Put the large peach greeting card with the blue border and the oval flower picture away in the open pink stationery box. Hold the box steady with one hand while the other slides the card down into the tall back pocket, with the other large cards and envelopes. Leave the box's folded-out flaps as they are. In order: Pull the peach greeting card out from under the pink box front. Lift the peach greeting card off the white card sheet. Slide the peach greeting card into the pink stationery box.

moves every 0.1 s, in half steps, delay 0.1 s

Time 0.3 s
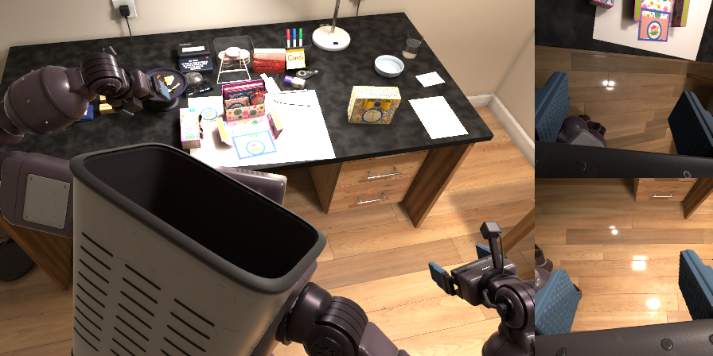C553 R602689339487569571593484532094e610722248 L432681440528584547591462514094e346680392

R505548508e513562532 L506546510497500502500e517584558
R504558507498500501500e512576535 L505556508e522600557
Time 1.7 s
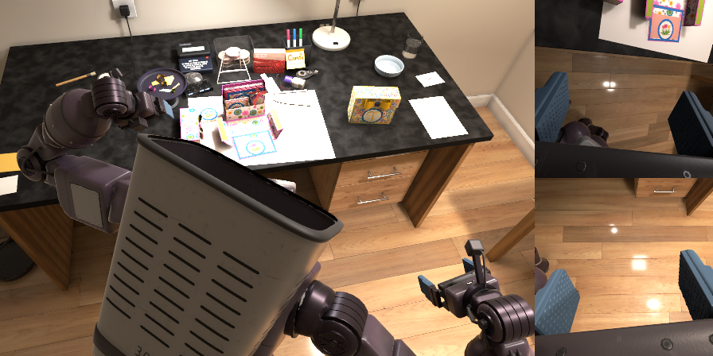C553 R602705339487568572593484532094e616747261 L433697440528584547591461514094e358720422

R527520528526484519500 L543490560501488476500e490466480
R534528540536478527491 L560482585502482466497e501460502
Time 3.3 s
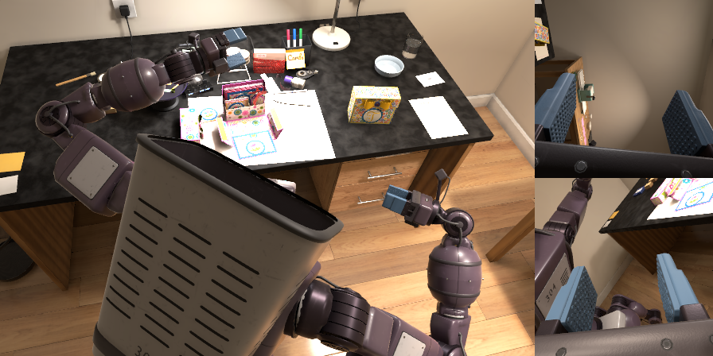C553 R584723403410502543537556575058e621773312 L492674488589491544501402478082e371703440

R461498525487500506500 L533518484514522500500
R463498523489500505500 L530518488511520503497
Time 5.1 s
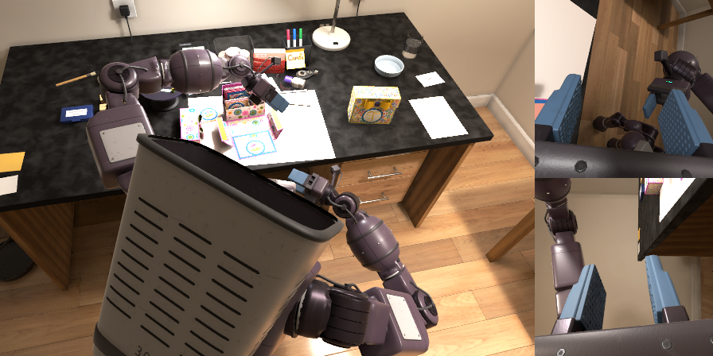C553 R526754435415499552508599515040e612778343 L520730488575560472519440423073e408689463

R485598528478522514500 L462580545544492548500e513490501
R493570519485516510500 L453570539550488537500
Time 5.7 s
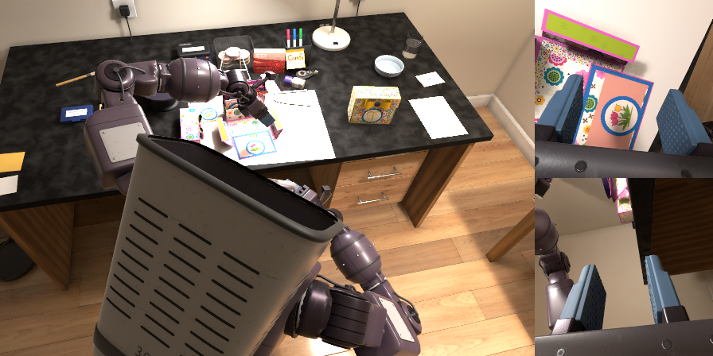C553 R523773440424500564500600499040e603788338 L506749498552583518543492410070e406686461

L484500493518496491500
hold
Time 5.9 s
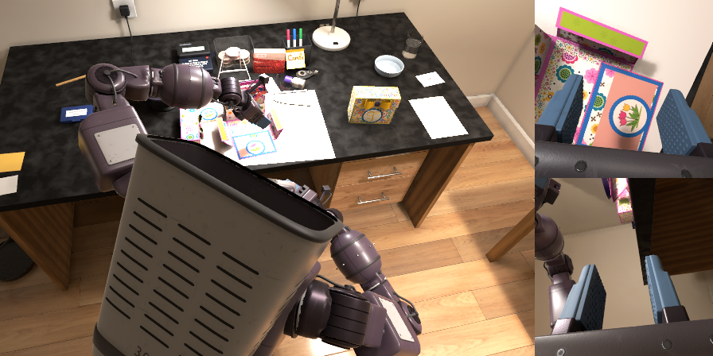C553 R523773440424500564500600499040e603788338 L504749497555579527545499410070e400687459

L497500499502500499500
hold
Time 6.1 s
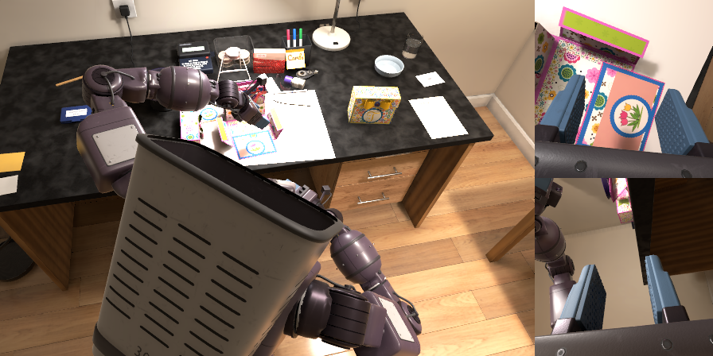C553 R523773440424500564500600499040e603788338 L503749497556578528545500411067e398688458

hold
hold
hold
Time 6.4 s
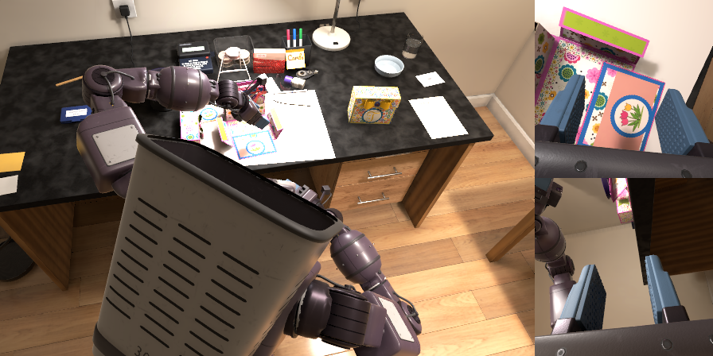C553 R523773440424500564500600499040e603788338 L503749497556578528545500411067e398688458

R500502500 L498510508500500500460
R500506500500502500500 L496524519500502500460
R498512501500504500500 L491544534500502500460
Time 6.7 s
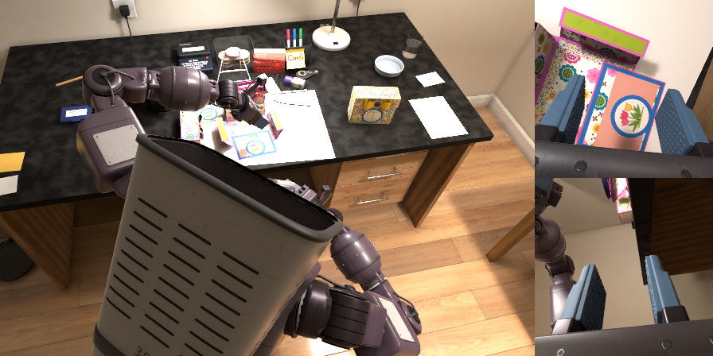C553 R523773440424500564500600500040e603788338 L503749497556578528545500411067e398688458

R497514499500506500500 L488558545500502500500
R497512499 L488566548500504500460
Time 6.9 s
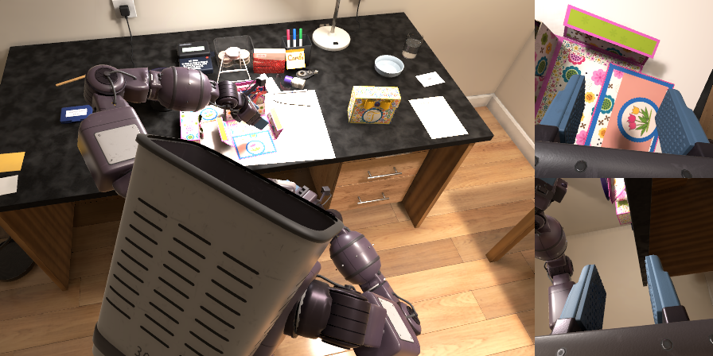C553 R522774440424500565500600500040e602788338 L502753500556578528544500410062e400688459

R499508498 L490564544500504500460
R500504500500502500500 L491558531500502500467
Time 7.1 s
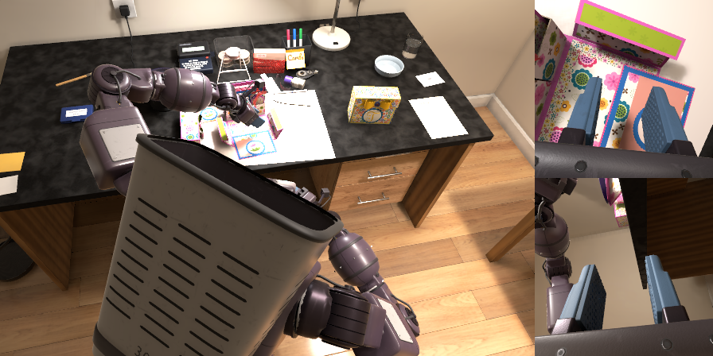C553 R522775440426500567500600500040e602789337 L501760505556578527543500410033e402689460

L495550518
L498536508
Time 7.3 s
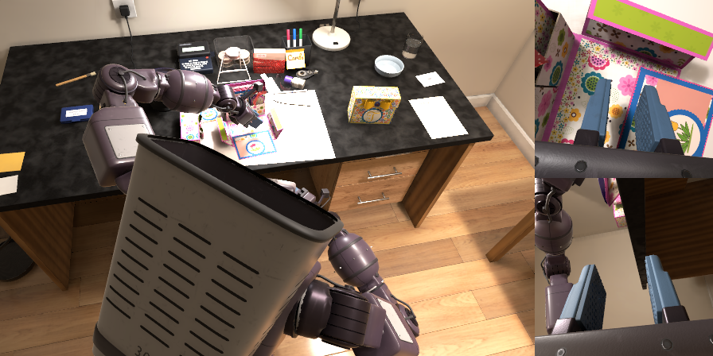C553 R522776440426500567500600500040e601789337 L500766509557578526542500409019e405690462

L499522503
L500512500
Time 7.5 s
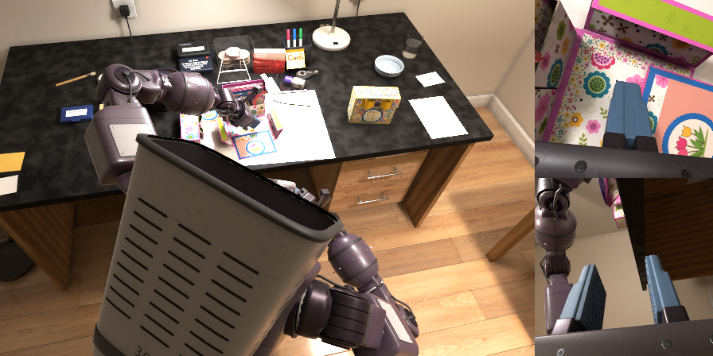C553 R522776440426500567500600500040e601789337 L500771510557578526542500409000e407691463

hold
hold
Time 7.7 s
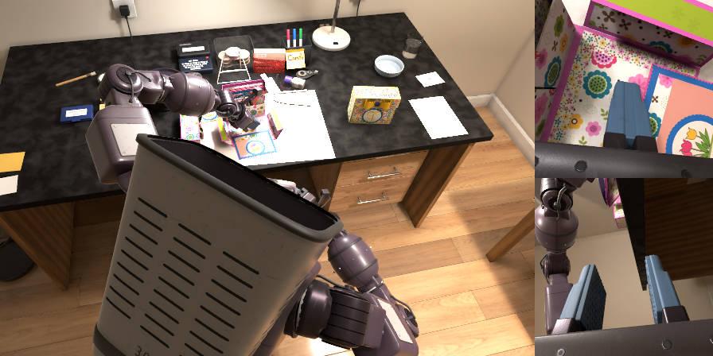C553 R522775440426500567500600500040e601789337 L500772510557578526542500409000e408691463

hold
L500500500
L500504500
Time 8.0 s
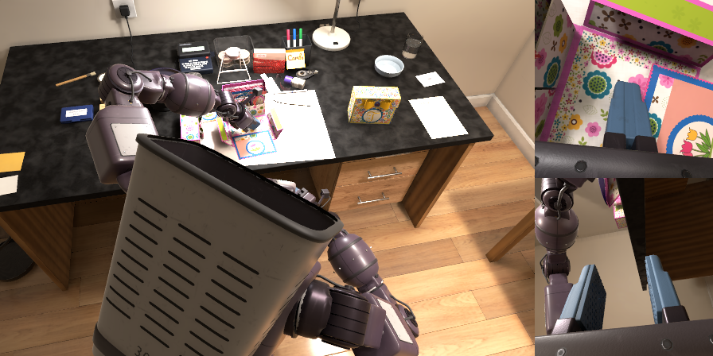C553 R522775440426500567500600500040e601789337 L500772510557578526542500409000e408691463

L500506500
L500508500
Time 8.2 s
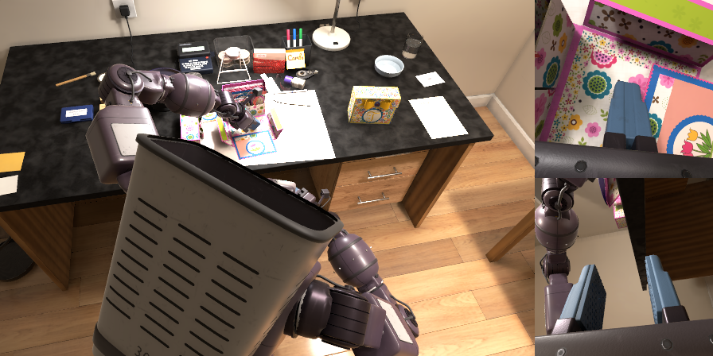C553 R522775440426500567500600500040e601789337 L500773510557578526542500409000e408691463

L500510500
hold
L500508500
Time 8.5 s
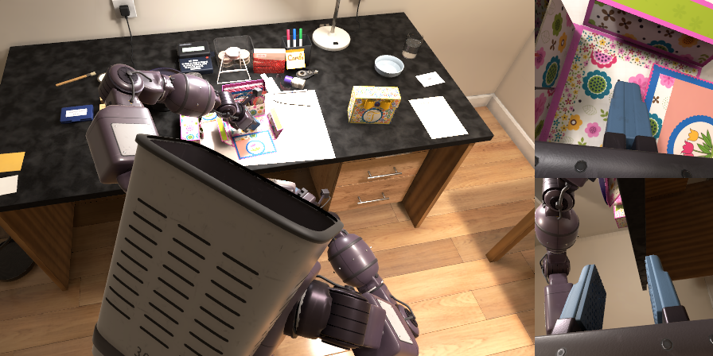C553 R522775439426500567500600500040e601789337 L500773510557578527542500409000e408691463

hold
hold
L499508498
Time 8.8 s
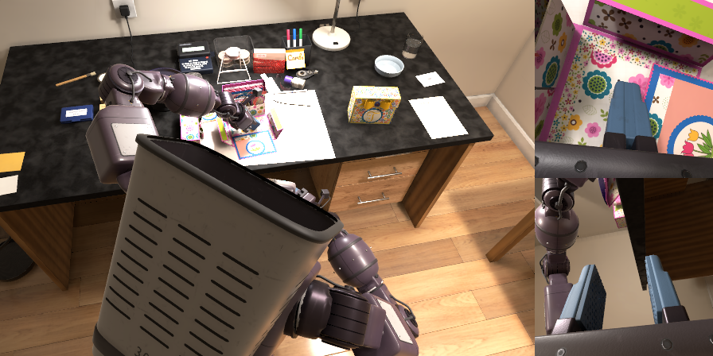C553 R522776439426500567500600500040e601789337 L500773510557578527542500409000e408691463

L501506494
L502506492
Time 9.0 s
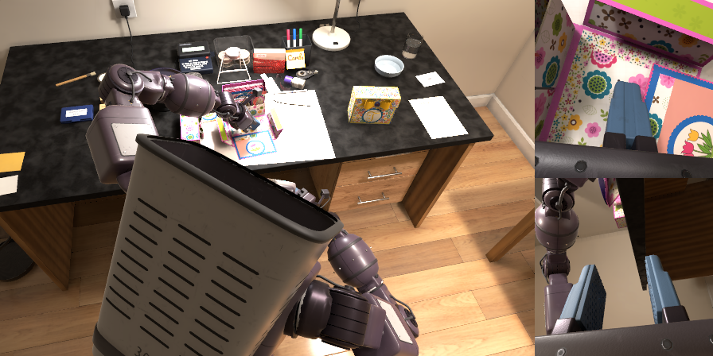C553 R522776440426500567500600500040e601789337 L500773510557578527542500409000e408691463

L503508486
L504508483
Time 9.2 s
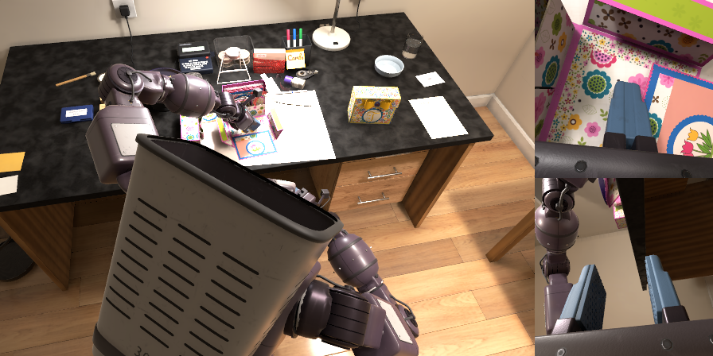C553 R522776440426500567500600500040e601789337 L500773509557578527542501409000e408691463

L504506483
L504508483
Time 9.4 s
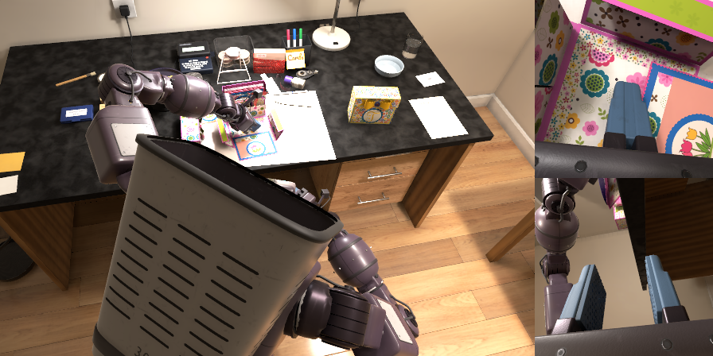C553 R522775440426500567500600500040e601789337 L500773508557578527542501409000e408691463

L503508486
L503508486
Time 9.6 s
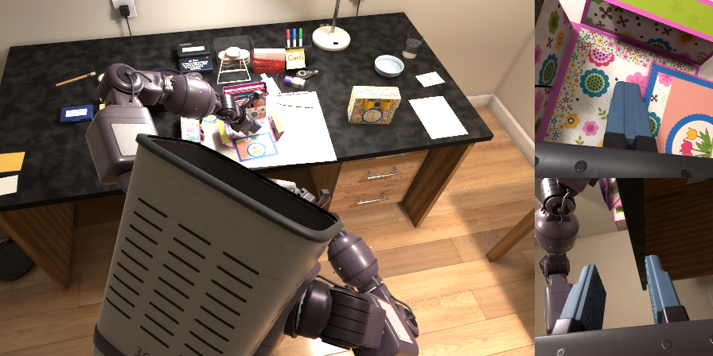C553 R522775440426500567500600500040e601789337 L501773506557578527542501409000e408690463

L503508489
L503508489
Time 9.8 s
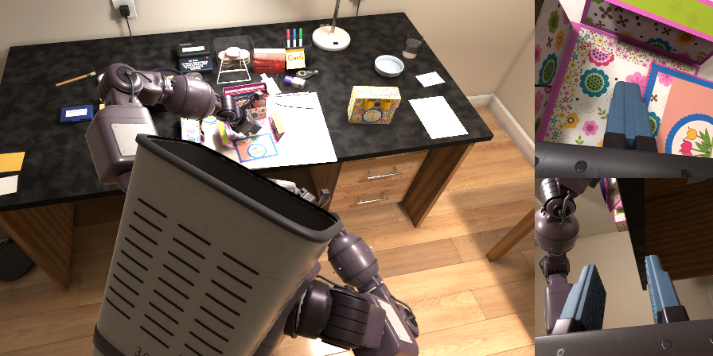C553 R522775440426500567500600500040e601789337 L501773505557578527542501409000e408690463

hold
hold
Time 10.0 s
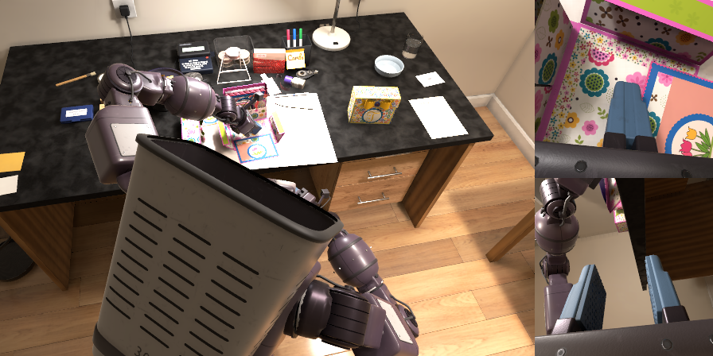C553 R522775440426500567500600500040e601789337 L501773505557578527542501409000e408690463

hold
L499506498
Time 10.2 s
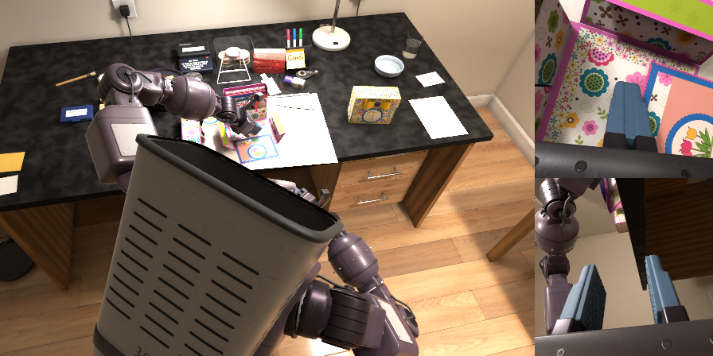C553 R522775440426500567500600500040e601789337 L501773504557578527542501409000e408690463

L500496496
L502486492499502498500
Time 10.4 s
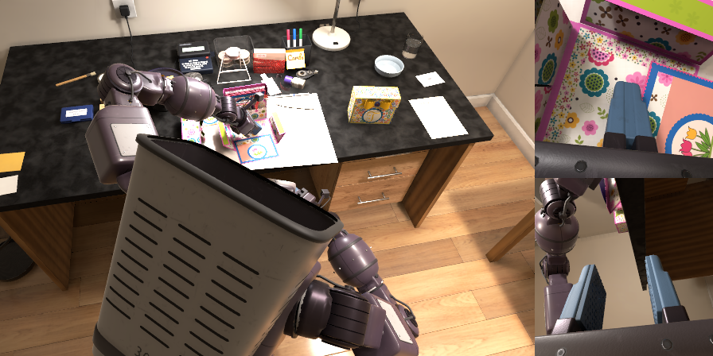C553 R522776440426500567500600500040e601789337 L501773504557578527542500409000e408690463

L506482487499502498500
L507488481
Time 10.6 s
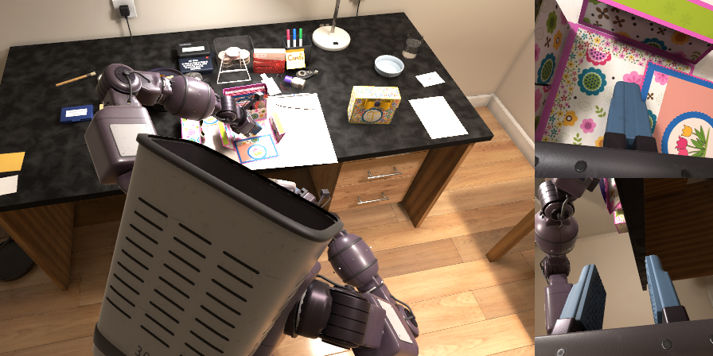C553 R522775440426500567500600500040e601790337 L501771503557578526541500409000e407690463

L510498470
L512500462
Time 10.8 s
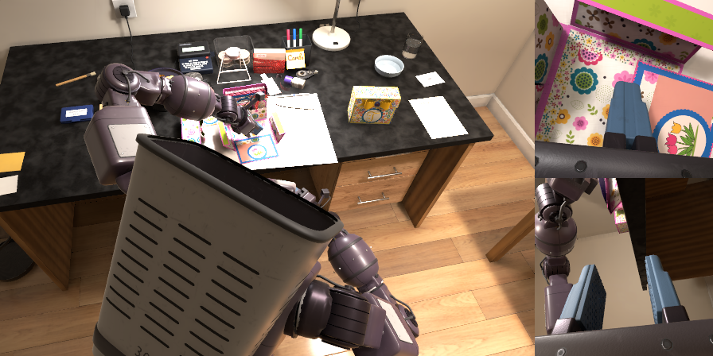C553 R522775440426500567500600500040e601789337 L502770501557578526541500409000e406690462

L513504456
L514510458
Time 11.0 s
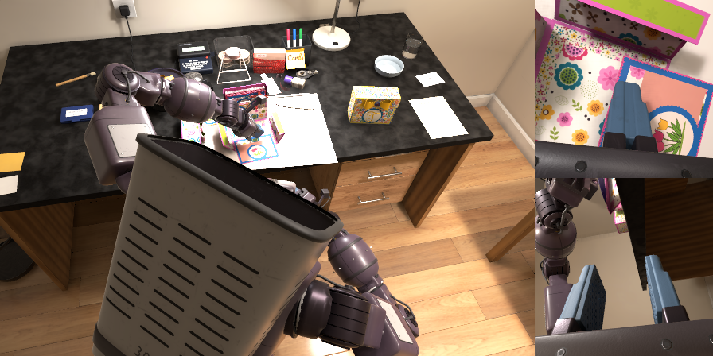C553 R522775440426500567500600500040e601789337 L504770497557578526541500409000e406689462

L510512468
L507510477
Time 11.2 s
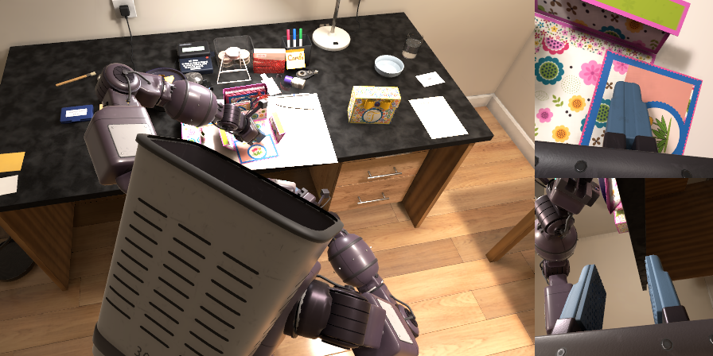C553 R522775440426500567500600500040e601789337 L505771493557578526541500409000e407690462

L504504488
hold
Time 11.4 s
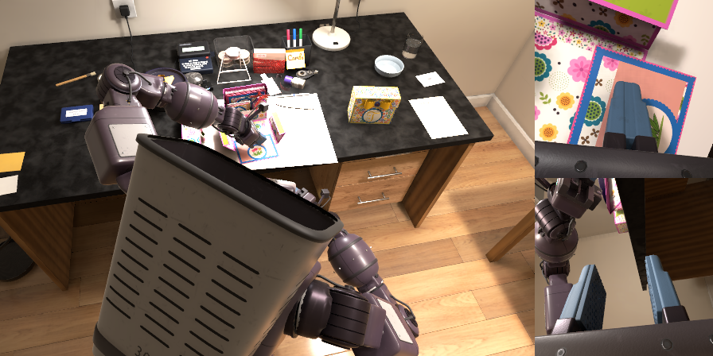C553 R522775440426500567500600500040e601789337 L505772491557578526541500409000e407690463

hold
hold
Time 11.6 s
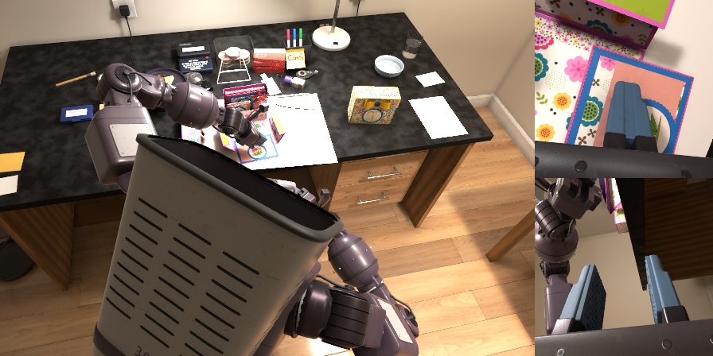C553 R522775440426500567500600500040e601789337 L506772491557578526541500409000e407690463

hold
L500502500
L500504500
L499506498
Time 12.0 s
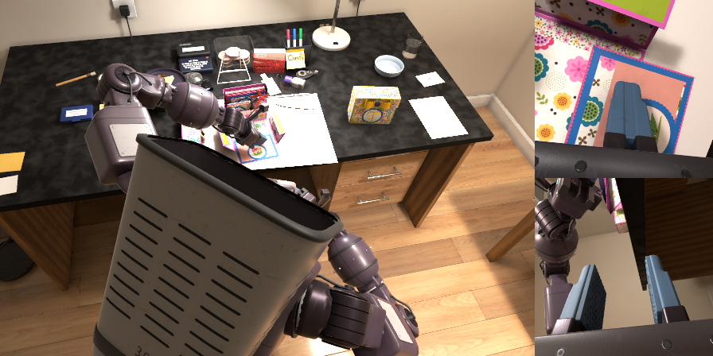C553 R522775440426500567500600500040e601789337 L506772491557578526541500409000e407690463

hold
L501506497
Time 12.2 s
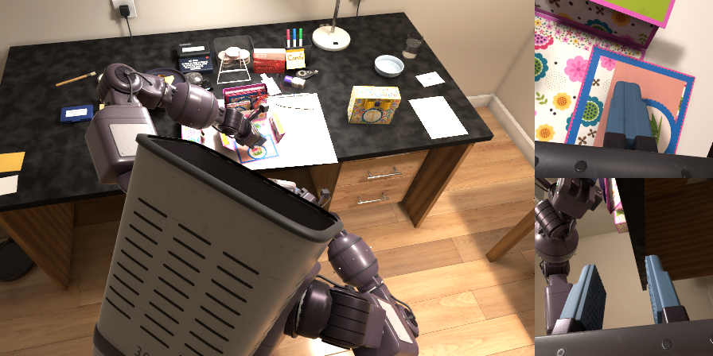C553 R522775440426500567500600500040e601789337 L506772491557578526541500409000e407690463

L503506493
L504504488
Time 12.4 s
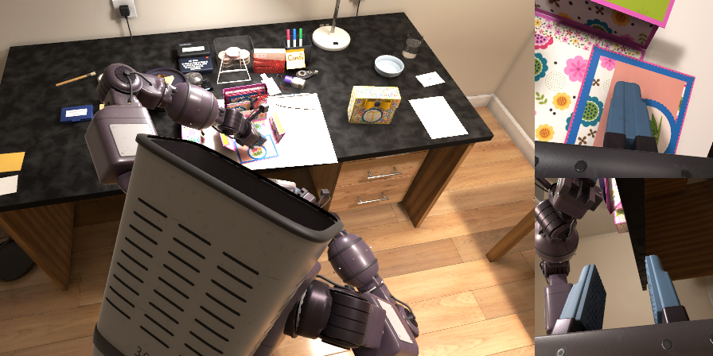C553 R522775440426500567500600500040e601789337 L506772491558578526541500409000e407690463

L507504484
L507504481
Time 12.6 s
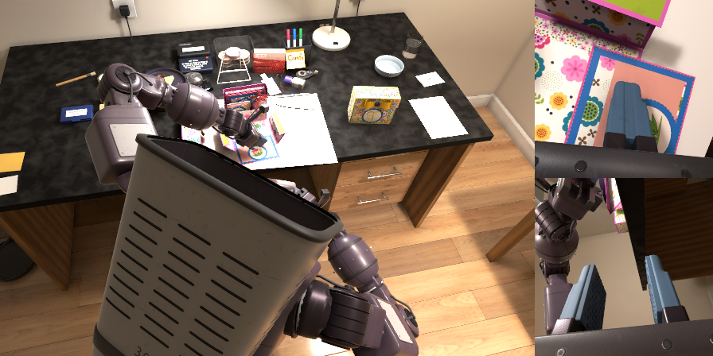C553 R522775440426500567500600500040e601789337 L506772490558578526541500409000e408690463

L507506481
L505504485
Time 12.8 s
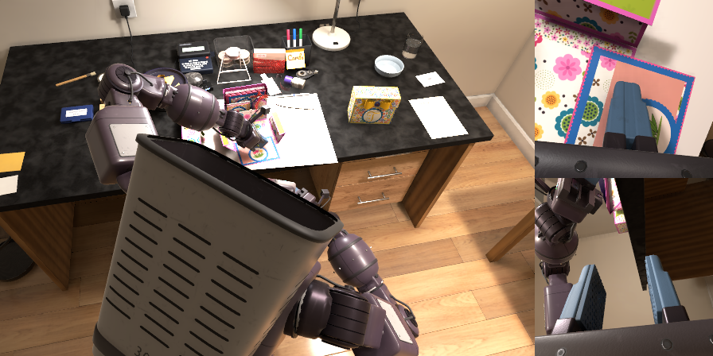C553 R522776440426500567500600500040e601789337 L507772488557578526541500409000e408690463

L504504491
L501504494
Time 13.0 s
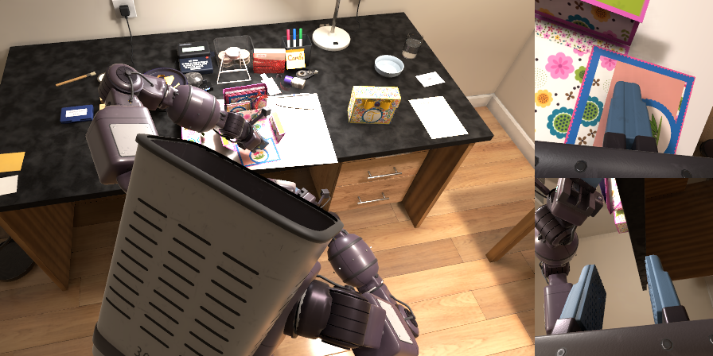C553 R522775440426500567500600500040e601789337 L507772486557578526541500409000e408690463

hold
hold
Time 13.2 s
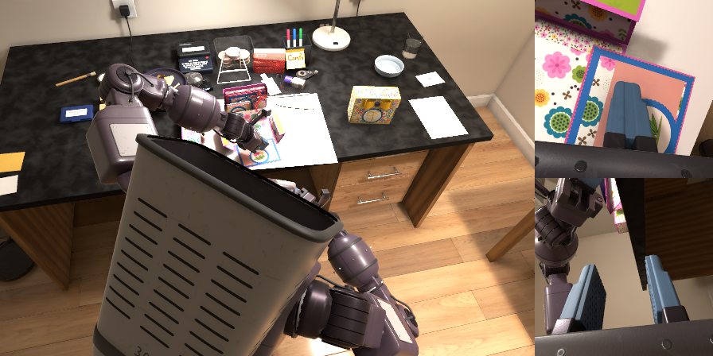C553 R522775440426500567500600500040e601789337 L508772486557578526541500409000e408690463

hold
L501504494
L503504489
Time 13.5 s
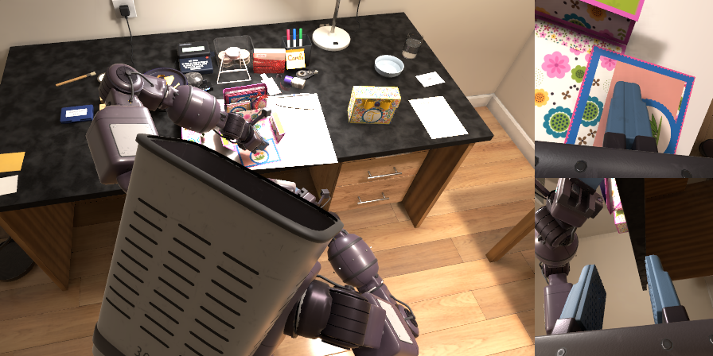C553 R522775440426500567500600500040e601789337 L508772486557578526541500409000e408690463

L505504478
L509504466
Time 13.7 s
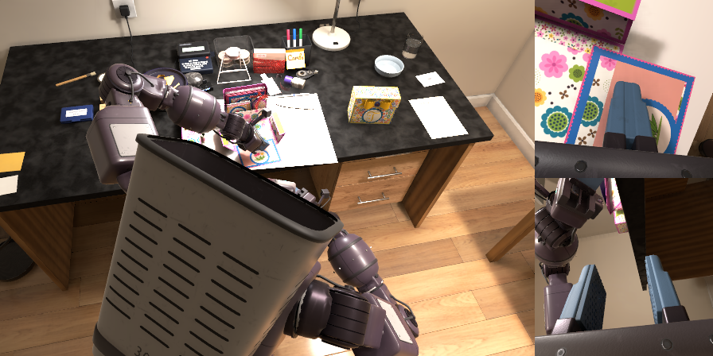C553 R522775440426500567500600500040e601789337 L508772485558578526541500409000e408691463

L511504458
L512504455
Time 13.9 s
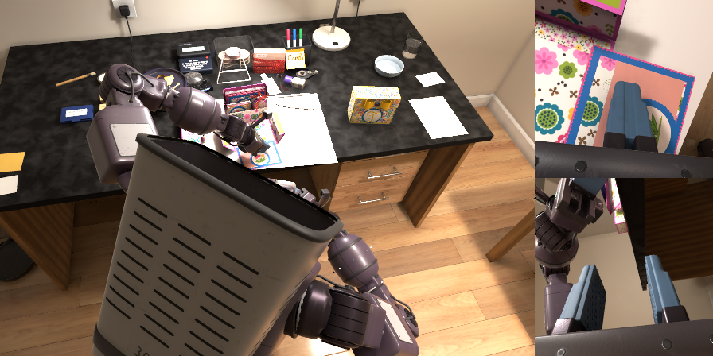C553 R522775440426500567500600500040e601789337 L509772482558578526541500409000e409691463

L510504460
L508502471
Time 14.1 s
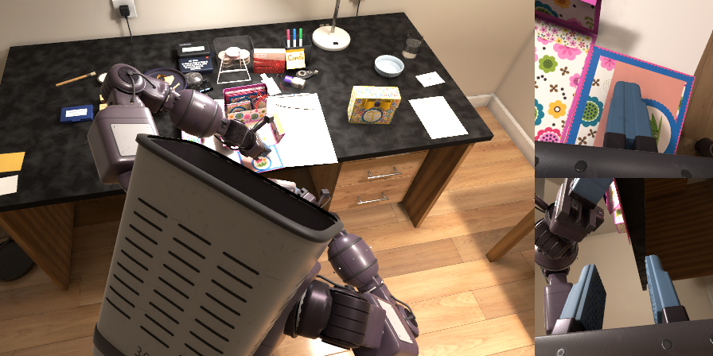C553 R522775440426500567500600500040e601789337 L510772477557578526541500409000e410691464

L505502482
L502502492
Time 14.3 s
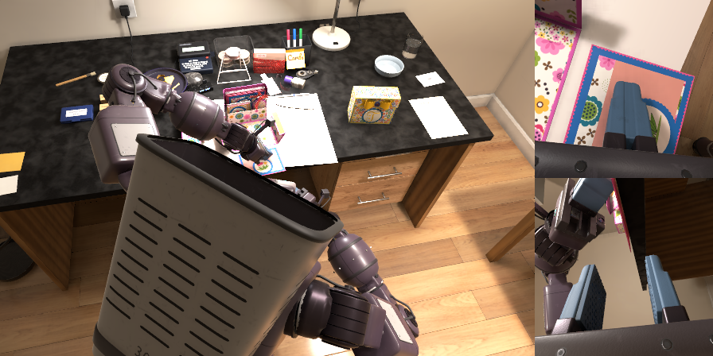C553 R522775440426500567500600500040e601789337 L511772474557578526541500409000e410691464

hold
hold
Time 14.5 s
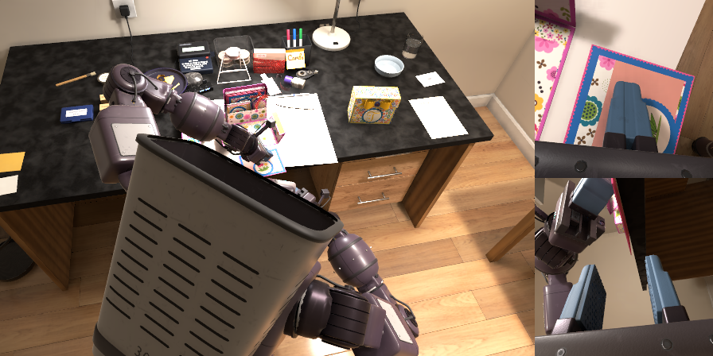C553 R522775440426500567500600500040e601789337 L511772474557578526541500409000e411691464

hold
L499488503
